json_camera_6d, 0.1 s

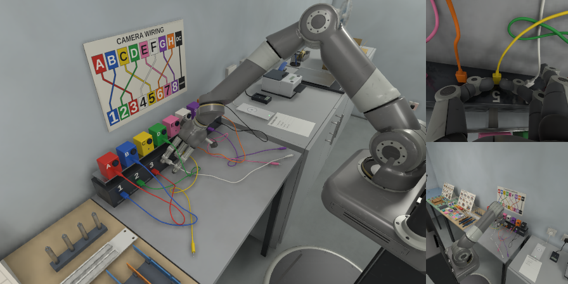R -131 40 1049, -46 60 66, -41 51 -76, 9, tips 0 -18 158, 30 94 176, 0 14 161, -30 96 175. Base. Camera 1558, 1 -80 -60
{"arm": {"position": [-0.131, 0.040, 1.049], "rotation": [0.789, 0.614, -0.012, -0.410, 0.512, -0.755], "gripper": 0.009, "thumb": [0.000, -0.018, 0.158], "index": [0.030, 0.094, 0.176], "middle": [0.000, 0.014, 0.161], "ring": [-0.030, 0.096, 0.175]}, "base": [0.000, 0.000, 0.000]}

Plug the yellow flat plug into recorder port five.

{"arm": {"position": [-0.136, 0.039, 1.052], "rotation": [0.781, 0.624, -0.024, -0.427, 0.506, -0.750], "gripper": 0.017, "thumb": [0.000, -0.023, 0.158], "index": [0.030, 0.094, 0.176], "middle": [0.000, 0.018, 0.161], "ring": [-0.030, 0.094, 0.176]}, "base": [0.000, 0.000, 0.000]}
